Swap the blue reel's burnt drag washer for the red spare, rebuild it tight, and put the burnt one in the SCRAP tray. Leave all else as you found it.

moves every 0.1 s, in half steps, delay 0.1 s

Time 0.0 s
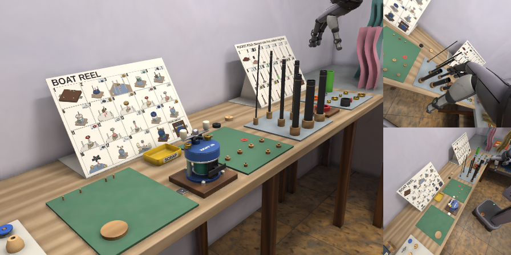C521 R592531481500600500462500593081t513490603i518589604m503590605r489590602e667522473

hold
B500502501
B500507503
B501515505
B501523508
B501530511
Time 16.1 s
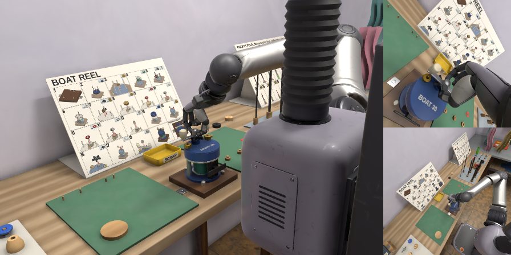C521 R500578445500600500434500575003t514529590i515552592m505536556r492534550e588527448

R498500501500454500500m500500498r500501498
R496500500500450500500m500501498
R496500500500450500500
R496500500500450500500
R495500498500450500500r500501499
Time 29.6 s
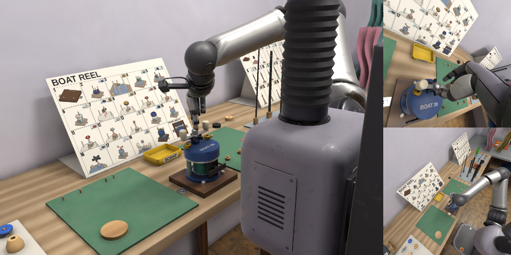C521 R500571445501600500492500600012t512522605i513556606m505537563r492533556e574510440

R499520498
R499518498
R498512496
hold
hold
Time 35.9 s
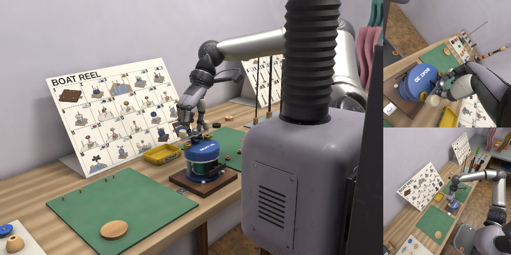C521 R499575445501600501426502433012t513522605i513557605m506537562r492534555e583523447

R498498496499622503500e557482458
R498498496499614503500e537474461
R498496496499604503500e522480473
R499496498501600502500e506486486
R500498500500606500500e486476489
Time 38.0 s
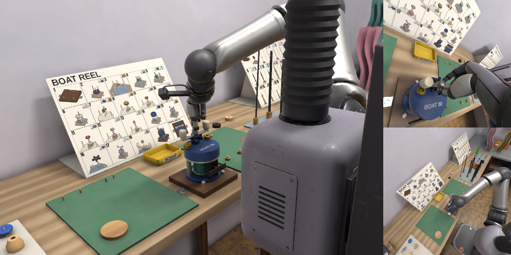C521 R500574445500600500492500600006t513527605i513553605m506537562r492534555e572507438

R498500501500458500500t501507498i501495498
R497500499498416501500t501512497i502491497m500500497r500500498e583566536
R499500498498386501500t501514496i502490496e608604549
R500500500501374502500i502489497r500500498
R498498501501372502500i501489496m500500497r500500498
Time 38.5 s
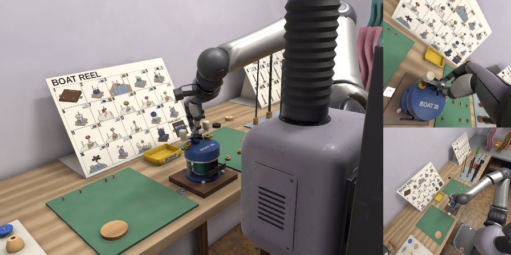C521 R499575445501600499454501589003t513529605i513552605m506537560r492534554e583516443

R496498500501372502500r500500498
R496498500501372502500m500500497r500500498
R496498500501370502500
R496498500501370502500m500500498r500500498
R496498500501370502500
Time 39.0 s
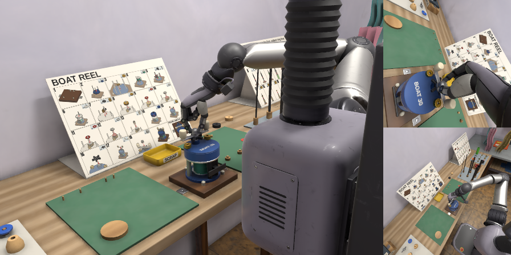C521 R500575445501600500401501512003t513529605i513551605m506537556r492534551e596535447

R496498500501372502500i502490497m500500498r500500498
R495498498498370501500
R496498496498370501500t499512496m500501498r500501498
R496498496498370501500e400492528
R496498496500370500500
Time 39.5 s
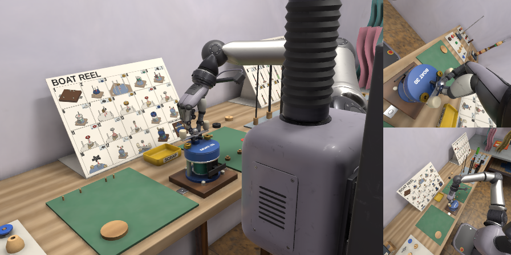C521 R499574445500600500433501425003t514529605i514552605m506537554r492535549e585534452

R497498495500368500500
R497498495500368500500r500501499
R499498494501370497500
R499498494501370497500
R499498494501370497500e416460475
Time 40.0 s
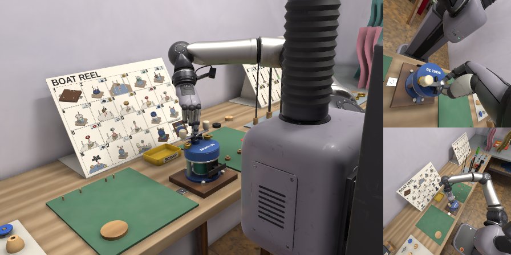C521 R499574445499600500524500403004t514529605i514552605m506538553r492536547e563532455

R499498494502370499500e427438461
R502498495504376498500
R502498495503412496500
R501498497
hold
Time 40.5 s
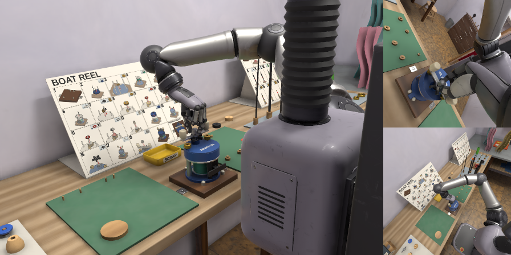C521 R499575444499600499591501459004t514529605i514552605m506538553r492536547e549524449

hold
R501498497502498499500t498508498i501492498
Rt498505499i500495499m500500501r500500501
Rt498505498m500499502r500499502
Rt499505499i500496499m500500501
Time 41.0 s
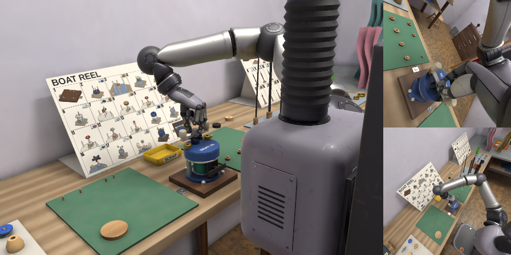C521 R499574444500600500594500465004t513528605i513552605m506538553r492536547e548524449

Rt500502499i501499499r500500499
Rt501500500i500501500m500501499
Rt500498500i500502500
Rt500497500i500503500m500500499
Rt500496500i500504500
Ri500503500
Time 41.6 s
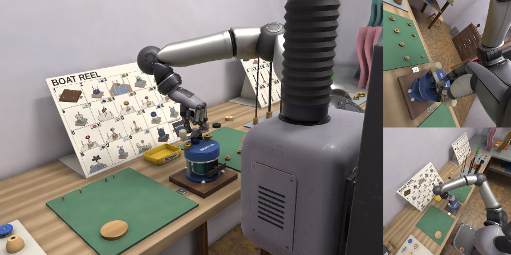C521 R499574444500600500594500465008t513526605i513554605m506538553r492536547e548524449

Rt500497500i500501500m500499504r500499504
R499498498500508500500m500500505r500498505
R499498498500544500500m499500505r500498506
R499498498500584500500m499500505r500499505
R499498498500614500500m500499503r500500504
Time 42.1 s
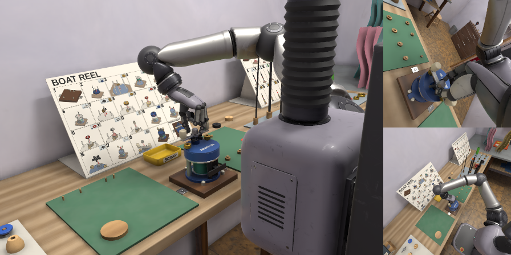C521 R499574444500600500591500458013t513522605i513556605m506538557r492534551e549524449

R499498498500624500500m500499503
R497498499500628500500i499500500m500500502
R497498499500628500500
R500498500500628500500m500500501
R500498500500628500500
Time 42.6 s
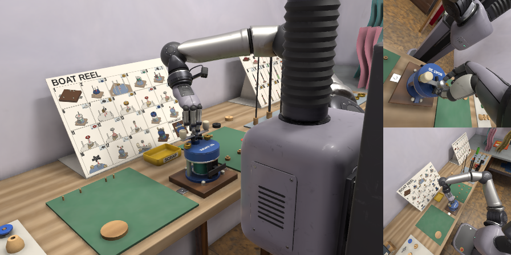C521 R499574444500600501523501403012t513522605i513557605m505537562r492534555e562524451

R500498500498628501500
R499498498498628501500
R499498498498628501500
R499498498500628500500e589496464
R499498498500626500500e579502467
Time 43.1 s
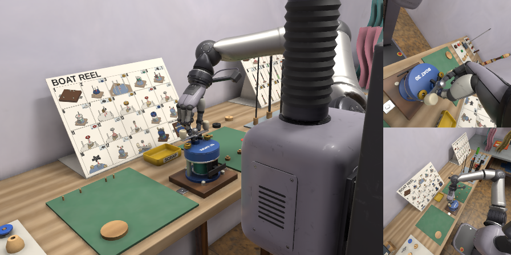C521 R499575445501600501432501426012t513522605i512557605m505537562r492534555e584523447

R499498498499622503500e558484460
R498498496499614503500e538476461
R498496496499606503500e522480473
R499496498500602500500e506486486
R500498500500606500500e486474489
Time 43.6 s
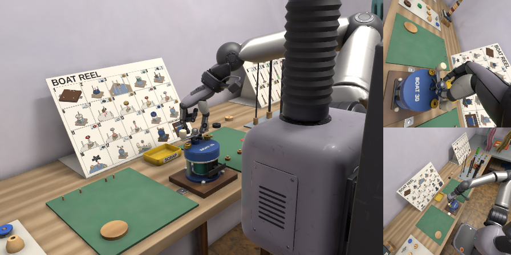C521 R499575445501600500400501507012t513522605i512557605m505537562r492534555e595520439

R500500500500612500500e464466496
R499498498501620502500e440466506
R497496499503626501500e420472518
R498498501503628501500e398464511
R497498499501622502500
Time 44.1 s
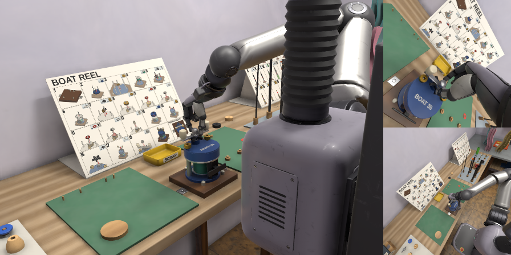C521 R500574445501600499439501579012t513522605i512557605m505537562r492534555e587514439

R498498496501586502500
hold
hold
hold
hold
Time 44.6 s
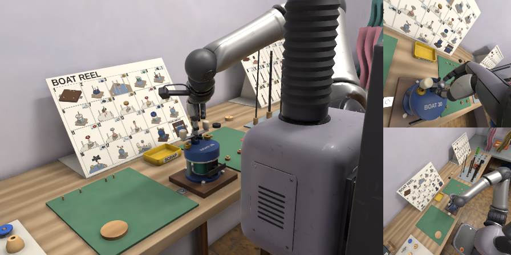C521 R500574445500600500492500600012t513522605i512557605m505537562r492534555e572507438

R499500498502500499500t500506499i501496500
Rt500507499i501495500
hold
Rt500504500i500495500
Rt500501500i500498500
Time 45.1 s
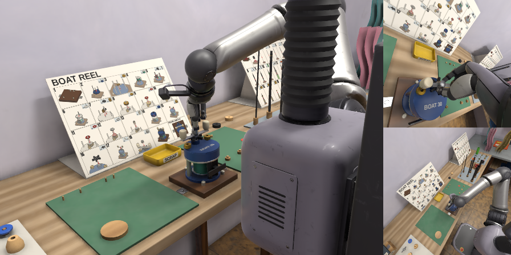C521 R500574445500600500492500600006t513527604i513553605m505537562r492534555e572507437

R497500499500494500500t500505498i500494498m500500499r500500499
R497500499500458500500t500510496i501490496m500500497r500500497e543530519
R497500499498416501500t501511496i502490496e582572542
R500498500498386501500t501511497i502490497m500500497e608606551
R500498500500374500500m500500497r500500498
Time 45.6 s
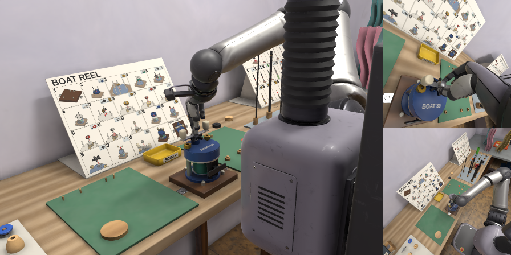C521 R499575445500600500471500596004t513528604i513551605m505537560r492534553e578511440

R497498499503372501500r500500498
R497498499503372501500m500500497r500500498
R497498499501372502500
R496498500500370500500i501489496m500500498r500500498e514554515
R496500500501370502500m500500498
